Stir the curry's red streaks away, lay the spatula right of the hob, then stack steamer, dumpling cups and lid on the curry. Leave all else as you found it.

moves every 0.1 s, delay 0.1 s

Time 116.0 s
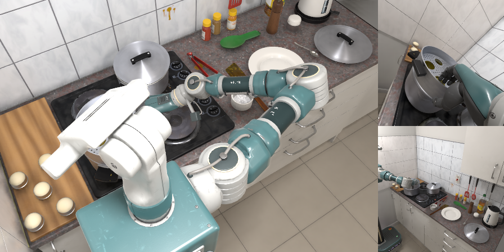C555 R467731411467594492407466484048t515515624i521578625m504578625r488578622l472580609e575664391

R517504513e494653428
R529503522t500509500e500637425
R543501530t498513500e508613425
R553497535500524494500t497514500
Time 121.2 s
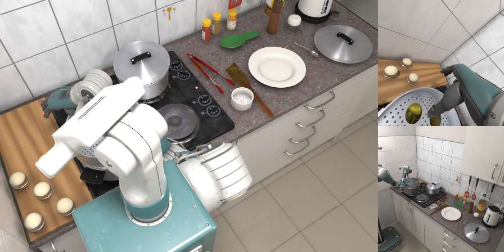C555 R407712406481598510404480518096t515488623i524606624m506606625r490540566l479539560e494725373

R511494505508488508500e536497520
R513493504508487508500e540494521
R515491503508488509500e543491521
R517490501507488509500e546488520
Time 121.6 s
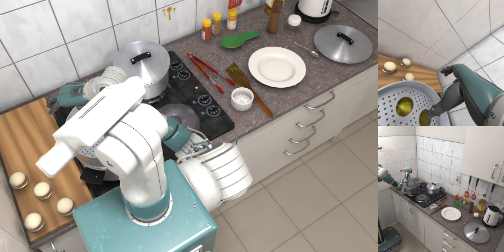C555 R412709409467593518406467497096t515488623i524606624m506606625r490540566l479539560e511722382

R520489498506488509500e548485519
R522488497505488509500e550481517
R523486496504489510500e551477514
R525485495503491510500e552474511
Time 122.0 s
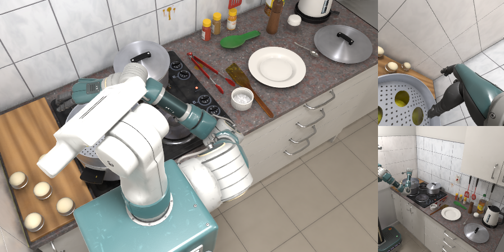C555 R421703409451585518414455478096t515488623i524606624m506606625r490540566l479539560e533714389

R526484494502493509500e551471509
R527483495500494509500e549468506
R527482496499496508500e548465502
R527481498498499508500e544462499
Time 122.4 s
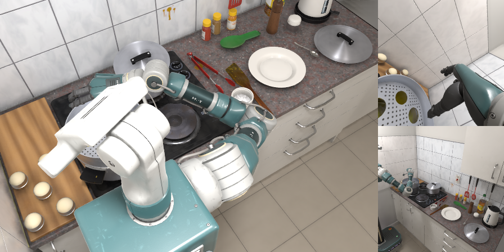C555 R433696408438577515423444471096t515488623i524606624m506606625r490540566l479539560e555700392

R526481500497501508500e542462495
R525481502497504507500e538461493
R523482504497506506500e534463491
R522483506497507505500e531464489
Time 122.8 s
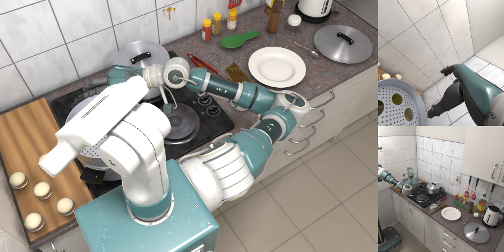C555 R444687410431571516428435477096t515488623i524606624m506606625r490540566l479539560e572683389

R521484508497508505500e527465487
R520485509497509504500e524467486
R518487509498509503500e521470486
R517488509498509502500
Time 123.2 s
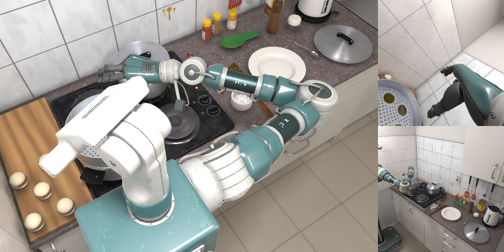C555 R454681415429567522430430489096t515488623i524606624m506606625r490540566l479539560e583668383

R514490508498509501500
R512492507499508501500
R509494506500507501500
R506496504499505500500
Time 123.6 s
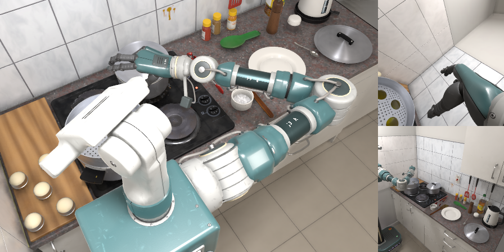C555 R461677419431566530430428499096t515488623i524606624m506606625r490540566l479539560e587659378

R503497502499503500500
R500498501500502500500
R498498499
hold
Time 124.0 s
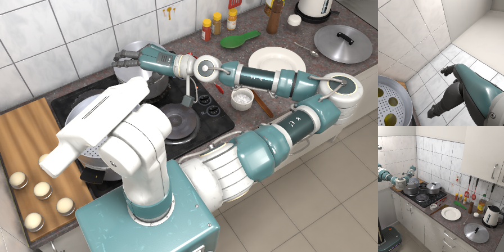C555 R463677420432566531431428502096t515488623i524606624m506606625r490540566l479539560e588657377

hold
hold
hold
hold
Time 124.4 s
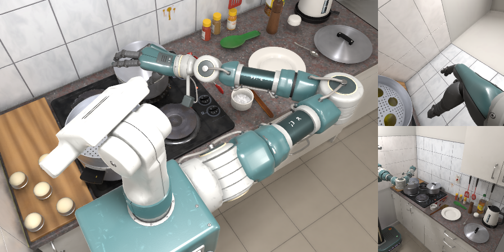C555 R463677420432566531431428502096t515488623i524606624m506606625r490540566l479539560e588657377

hold
hold
hold
hold
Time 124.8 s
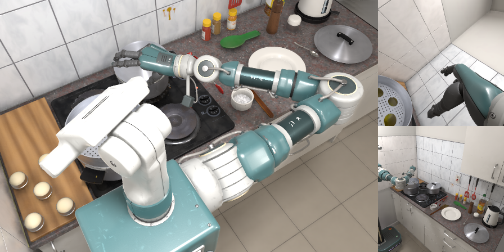C555 R463677420432566531431428502096t515488623i524606624m506606625r490540566l479539560e588657377

hold
hold
hold
hold
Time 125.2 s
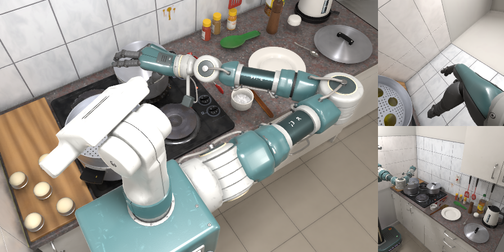C555 R463677420432566531431428502096t515488623i524606624m506606625r490540566l479539560e588657377

hold
hold
hold
hold
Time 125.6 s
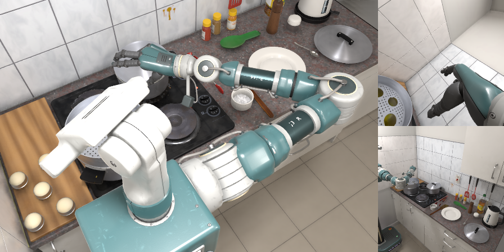C555 R463677420432566531431428502096t515488623i524606624m506606625r490540566l479539560e588657377

hold
hold
hold
hold
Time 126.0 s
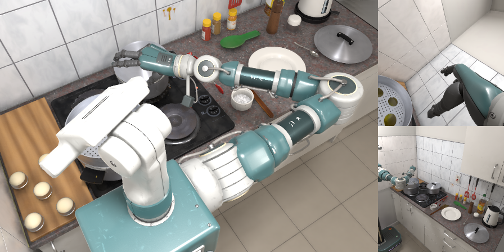C555 R463677420432566531431428502096t515488623i524606624m506606625r490540566l479539560e588657377

hold
hold
hold
hold
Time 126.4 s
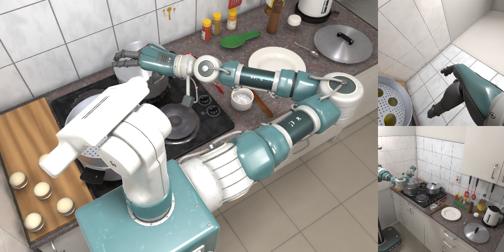C555 R463677420432566531431428502096t515488623i524606624m506606625r490540566l479539560e588657377

hold
hold
hold
hold
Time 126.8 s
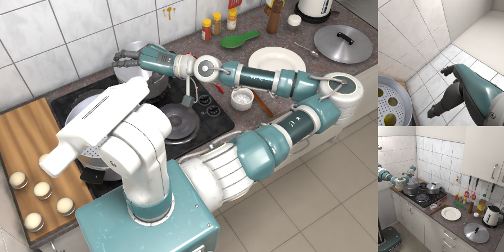C555 R463677420432566531431428502096t515488623i524606624m506606625r490540566l479539560e588657377

hold
R496498499
R495498501499501502500
R492497503497502504500
